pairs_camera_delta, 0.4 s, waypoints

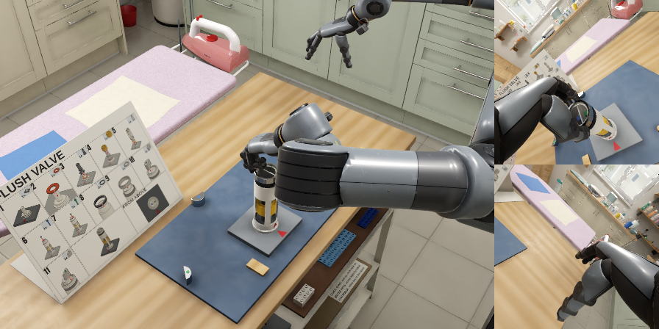R 234 -302 1577, 0 74 68, -89 -31 34, 96, tips 17 -13 122, 29 106 123, 6 107 125, -18 107 121. L 46 14 1282, 0 74 67, 82 38 -43, 53, tips 17 -12 124, 27 -81 124, 6 -81 124, -13 -41 60. Base. Camera 1940, 0 -74 -68

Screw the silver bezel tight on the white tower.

R: position x=+0 y=+0 z=+0 rotation rx=+0.1 ry=+0.0 rz=+0.0 | L: position x=+1 y=+1 z=+0 rotation rx=+0.4 ry=+32.8 rz=+29.6 grip=-15 thumb thumb_x=+0 thumb_y=-11 thumb_z=-1 index index_x=-1 index_y=+6 index_z=-1 middle middle_x=+0 middle_y=+5 middle_z=-1 ring ring_x=+0 ring_y=-1 ring_z=-3 | base forward=+0 left=+0 turn_left=+0.0
